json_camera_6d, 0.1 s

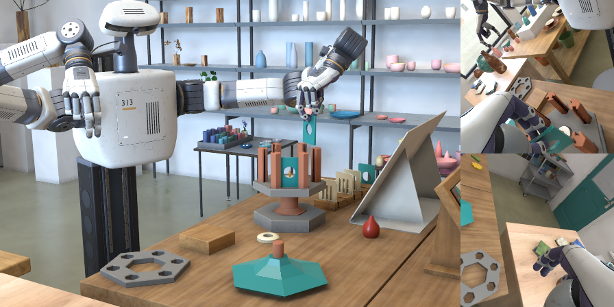R -309 -56 1394, 2 98 21, 29 20 -94, 67, tips 15 6 124, 24 88 125, 7 88 126, -10 41 66, -21 39 59. L 213 -100 1690, -3 98 21, 93 -5 37, 2, tips 14 -37 124, 24 -54 125, 6 -53 125, -10 -43 56, -22 -42 51. Base. Camera 547, -2 -98 -21
{"right": {"position": [-0.309, -0.056, 1.394], "rotation": [0.957, -0.080, 0.278, 0.289, 0.197, -0.937], "gripper": 0.067, "thumb": [0.015, 0.006, 0.124], "index": [0.024, 0.088, 0.125], "middle": [0.007, 0.088, 0.126], "ring": [-0.010, 0.041, 0.066], "little": [-0.021, 0.039, 0.059]}, "left": {"position": [0.213, -0.100, 1.690], "rotation": [-0.373, -0.208, 0.904, 0.927, -0.053, 0.371], "gripper": 0.002, "thumb": [0.014, -0.037, 0.124], "index": [0.024, -0.054, 0.125], "middle": [0.006, -0.053, 0.125], "ring": [-0.010, -0.043, 0.056], "little": [-0.022, -0.042, 0.051]}, "base": [0.000, 0.000, 0.000]}

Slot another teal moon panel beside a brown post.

{"right": {"position": [-0.309, -0.056, 1.394], "rotation": [0.957, -0.080, 0.278, 0.289, 0.197, -0.937], "gripper": 0.068, "thumb": [0.015, 0.005, 0.124], "index": [0.024, 0.088, 0.125], "middle": [0.006, 0.088, 0.125], "ring": [-0.010, 0.041, 0.066], "little": [-0.021, 0.039, 0.059]}, "left": {"position": [0.213, -0.095, 1.691], "rotation": [-0.352, -0.217, 0.911, 0.936, -0.047, 0.350], "gripper": 0.000, "thumb": [0.014, -0.047, 0.121], "index": [0.023, -0.050, 0.124], "middle": [0.006, -0.046, 0.122], "ring": [-0.010, -0.043, 0.055], "little": [-0.021, -0.041, 0.052]}, "base": [0.000, 0.000, 0.000]}
